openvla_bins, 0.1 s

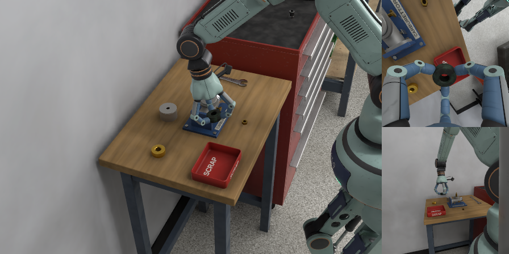R 69 -27 1417, 26 78 57, 17 54 -82, 39, tips 0 -30 133, 23 13 132, -23 13 132. Base. Camera 1054, -5 -75 -66

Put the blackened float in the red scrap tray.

130 144 125 126 135 126 43 128 128 128 128 128 128 128 128 128 128 128 128
